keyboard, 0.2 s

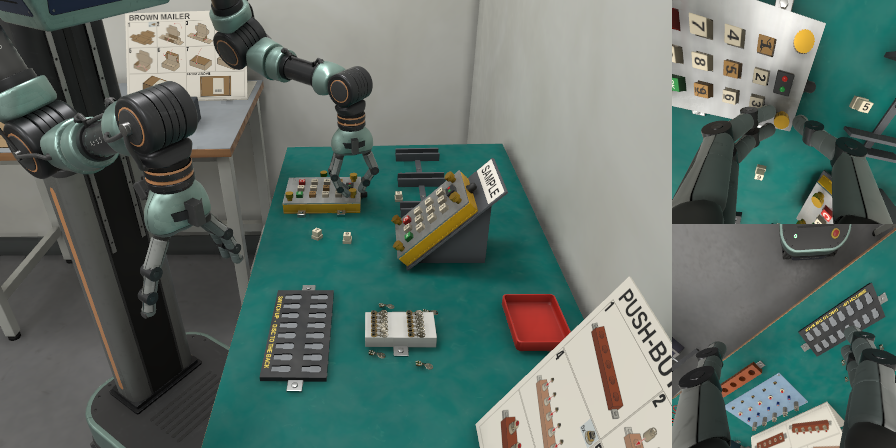R -219 477 628, 0 100 0, 61 0 80, 126, tips 0 -75 146, 12 74 147, -12 74 147. L 14 624 1135, 0 100 0, 99 0 15, 18, tips 0 18 146, 12 -17 146, -12 -17 147. Base. Camera 679, -2 54 84, 100 4 0

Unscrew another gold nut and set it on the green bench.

L> f2 s1 e23
